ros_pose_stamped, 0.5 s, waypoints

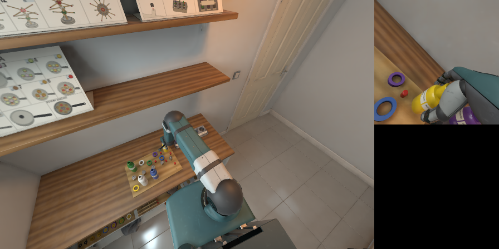R 624 146 98, 0 0 -100, 97 23 0, 68, tips 15 5 124, 21 88 126, 4 88 126. Base. Camera 13 148 1059, 61 -21 -76, -33 -94 0
pose: {position: {x: 0.6240, y: 0.1456, z: 0.0979}, orientation: {x: -0.622, y: -0.783, z: 0.002, w: 0.001}}
gripper: {position: 0.0682}
thumb: {thumb_x: 0.0149, thumb_y: 0.0051, thumb_z: 0.1244}
index: {index_x: 0.0214, index_y: 0.0881, index_z: 0.1257}
middle: {middle_x: 0.0039, middle_y: 0.0885, middle_z: 0.1256}
base: {forward: 0.0000, left: 0.0000, turn_left: 0.000}

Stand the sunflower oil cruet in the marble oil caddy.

pose: {position: {x: 0.6236, y: 0.1456, z: 0.0970}, orientation: {x: -0.623, y: -0.783, z: 0.001, w: 0.000}}
gripper: {position: 0.0446}
thumb: {thumb_x: 0.0149, thumb_y: 0.0171, thumb_z: 0.1244}
index: {index_x: 0.0214, index_y: 0.0771, index_z: 0.1258}
middle: {middle_x: 0.0039, middle_y: 0.0753, middle_z: 0.1257}
base: {forward: 0.0002, left: 0.0000, turn_left: 0.000}
